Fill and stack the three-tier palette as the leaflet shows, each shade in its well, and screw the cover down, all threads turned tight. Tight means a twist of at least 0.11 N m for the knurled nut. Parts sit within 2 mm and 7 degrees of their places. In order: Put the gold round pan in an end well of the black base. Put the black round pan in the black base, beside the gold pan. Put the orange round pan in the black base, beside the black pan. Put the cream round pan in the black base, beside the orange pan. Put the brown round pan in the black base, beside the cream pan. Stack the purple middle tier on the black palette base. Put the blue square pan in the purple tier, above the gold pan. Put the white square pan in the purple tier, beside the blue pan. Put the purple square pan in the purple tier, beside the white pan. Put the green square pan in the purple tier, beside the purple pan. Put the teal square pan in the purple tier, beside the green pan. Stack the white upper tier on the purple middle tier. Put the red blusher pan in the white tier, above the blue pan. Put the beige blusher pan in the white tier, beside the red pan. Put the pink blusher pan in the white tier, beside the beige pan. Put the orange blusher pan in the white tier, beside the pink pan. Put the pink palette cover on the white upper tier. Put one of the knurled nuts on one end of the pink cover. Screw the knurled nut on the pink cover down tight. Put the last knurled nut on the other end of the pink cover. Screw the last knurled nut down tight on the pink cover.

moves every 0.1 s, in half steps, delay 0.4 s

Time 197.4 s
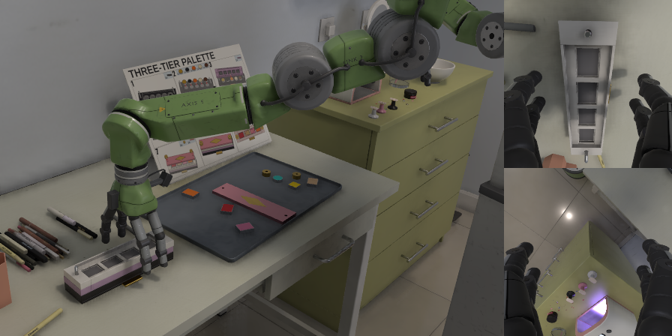C526 R604615630500600500400500498126t518426647i518574647m482574647r482426647e639568563 L450664485499600499572500430126t518571648i518429648m482430648r482569648e523574488

L503474499t500489500i500509500m500509500r500490500
L506456505500496500500t500488500i500511500m500511500r500489500
L519446520499490502500t500491499i500510499m500510499r500490499
L537452539497486501500t500493499i500510499m500510499r500490499
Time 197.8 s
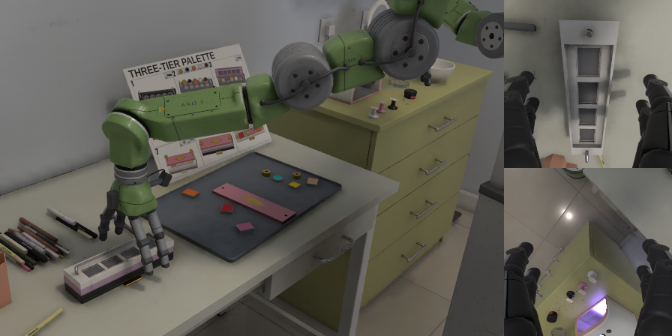C526 R604615630500600500400500498126t518426647i518574647m482574647r482426647e639568563 L450663485499600499572500430126t518574647i518427647m482427647r482573647e523574488

L552472562497478501500t500494500i500511500m500511500r500489500
L563494576496474503500t500494500i500512500m500512500r500488500
Re500498500 L569506583496472503500t500494500i500512499m500512499r500488499e562514523
L569510583496472503500t500493500i500511495m500512495r500489495
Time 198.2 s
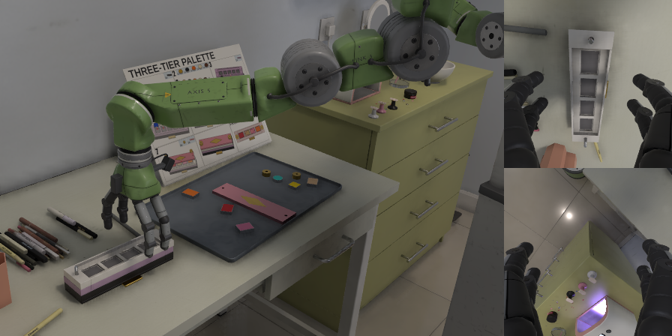C526 R604615629500600500400500498126t518426647i518574647m482574647r482426647e639568563 L454654489498600498576500435102t518560647i518441647m482441647r482559647e530573490

L567510583496472500500t500492500i500512489m500512489r500488489
L567510583496472500500t500492499i500513485m500513485r500487485
L567508583497472501500t500491495i500511489m500511489r500489489
L568510581497472501500t500491491i500511494m500510494r500490494
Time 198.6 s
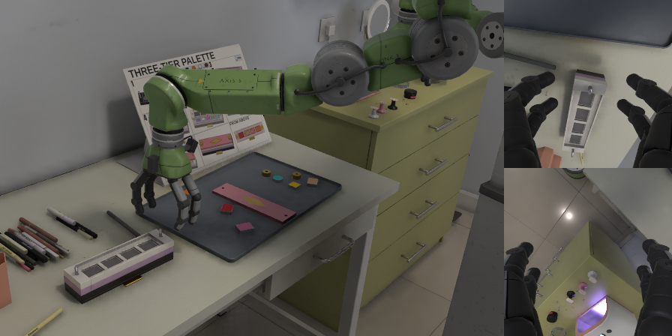C526 R604615630500600500400500498126t518426647i518574647m482574647r482426647e639568563 L467654506496600495587501451079t518552647i518456645m482456645r482544645e543574494

L570510582497472501500t500490488i500508498m500508498r500492498
L565514577497476501500t500489489i500505500m500505500r500495500
L554524568498480499500t500490493i500503500m500503500r500497500
L541532553498486499500t500492496
